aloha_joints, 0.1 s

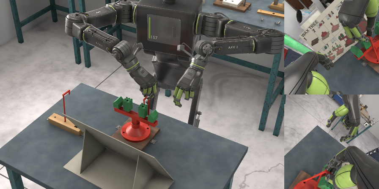R joints 101 24 -96 93 108 -52 -12, 463 47 225, -1 1 -100, 20 98 1, 2, tips 15 37 125, 24 54 126, 7 54 126, -10 42 58, -22 41 52. L joints 110 62 -100 123 77 -65 45, 456 201 239, 0 1 -100, -94 34 0, 63, tips 15 -8 125, 24 -86 125, 6 -85 126, -10 -40 66, -21 -39 60. Torso joints 468. Base. Camera 1808 512 1327, -74 -27 -61, -34 94 -1
[1.927, 1.086, -1.737, 2.140, 1.345, -1.131, 0.785, 0.65, 0.015, -0.008, 0.125, 0.024, -0.086, 0.125, 0.006, -0.085, 0.126, -0.010, -0.040, 0.066, -0.021, -0.039, 0.060, 1.771, 0.414, -1.667, 1.630, 1.891, -0.901, -0.210, 0.03, 0.015, 0.037, 0.125, 0.024, 0.054, 0.126, 0.007, 0.054, 0.126, -0.010, 0.042, 0.058, -0.022, 0.041, 0.052, 0.468, 0.000, 0.000, 0.000]

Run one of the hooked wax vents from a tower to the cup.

[1.927, 1.087, -1.737, 2.140, 1.345, -1.131, 0.785, 0.65, 0.015, -0.008, 0.125, 0.024, -0.086, 0.125, 0.006, -0.085, 0.126, -0.010, -0.040, 0.066, -0.022, -0.039, 0.060, 1.774, 0.419, -1.676, 1.646, 1.868, -0.886, -0.195, 0.00, 0.016, 0.045, 0.122, 0.023, 0.050, 0.124, 0.006, 0.051, 0.124, -0.010, 0.042, 0.058, -0.021, 0.041, 0.052, 0.468, 0.000, 0.000, 0.000]
